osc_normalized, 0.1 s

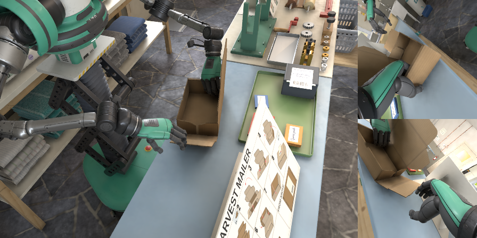R 494 -270 113, 25 2 -97, 77 61 21, 49, tips 15 15 124, 21 79 125, 4 80 125, -13 80 122, -27 82 109. L 508 107 20, 28 1 -96, 6 100 3, 12, tips 15 -33 125, 21 -61 126, 4 -60 125, -12 -61 121, -27 -64 109. Base. Camera 778 -721 784, -32 61 -73, 92 39 -9

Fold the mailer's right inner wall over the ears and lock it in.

[0.029, -0.031, -0.047, 0.000, 0.000, 0.048, -0.03, 0.000, 0.000, 0.000, 0.000, 0.000, 0.000, 0.000, 0.000, 0.000, 0.000, 0.000, 0.000, 0.000, 0.000, 0.000, 0.000, 0.000, 0.000, 0.000, 0.000, 0.000, 0.70, 0.000, 0.000, 0.000, 0.000, 0.000, 0.000, 0.000, 0.000, 0.000, 0.000, 0.000, 0.000, 0.000, 0.000, 0.000, 0.000, 0.000, 0.000]
